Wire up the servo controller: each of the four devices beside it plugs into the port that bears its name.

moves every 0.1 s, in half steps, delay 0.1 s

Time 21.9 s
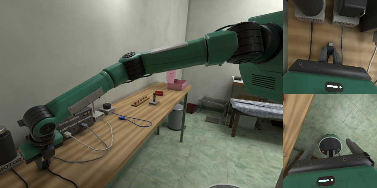C518 R636531519501600499597500525110e728487505 L410602353471594519556500583019e490516399

L504482501
L507456504
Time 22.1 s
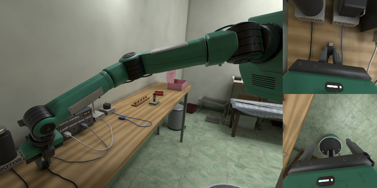C518 R636531519501600499597500525110e728487505 L410602353471594519556500583019e490516399

L516436523
L529428553500498500500
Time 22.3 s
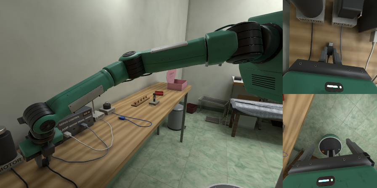C518 R636531518501600499597499525110e728487505 L410599354471594519556500583019e491514401

L540438580501496498500
L547460594501494498500
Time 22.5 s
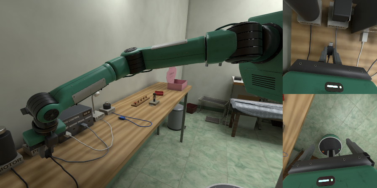C518 R636531518501600499597499525110e728487505 L413591359471594519555500583019e492510409

L550484601500494500500
L548498604500494500500
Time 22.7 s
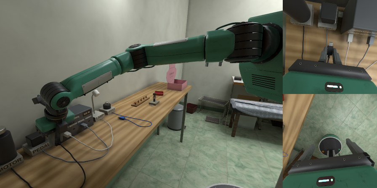C518 R637531519501600499597500525110e728487505 L417586369471594519554500584019e496506419

L543510601501494498500
L535522591
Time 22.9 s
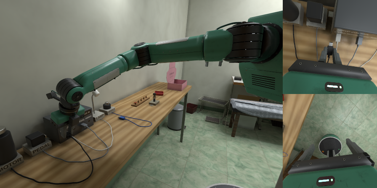C518 R636531519501600499597500525110e728487505 L422586380470594518552500586019e502504430

L523530571500498500500
L507532541
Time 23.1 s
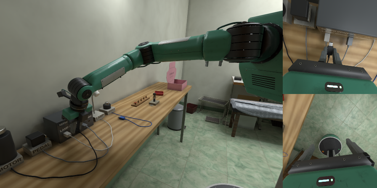C518 R636531519501600499597500525110e728487505 L426588390470594517550500586019e507504437

L497524519
L493512510
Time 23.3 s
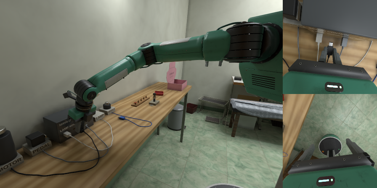C518 R636531519501600499597500525110e728487505 L427592395470594517550500587019e509505440

L495500504
hold
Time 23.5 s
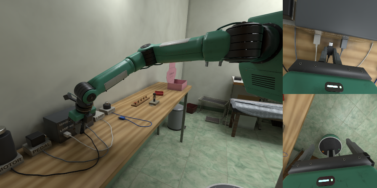C518 R636531518501600499597499525110e728487505 L426594396470594517550500587019e509506439

hold
hold
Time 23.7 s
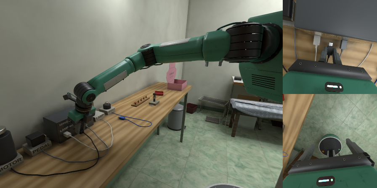C518 R636531518501600499597500525110e728487505 L426594397470594517550500587019e509506439

hold
hold
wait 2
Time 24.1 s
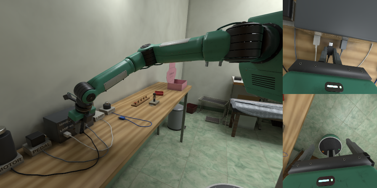C518 R636531519501600499597500525110e728487505 L426594397470594517550500587019e509506439

hold
L492496502
L482496505
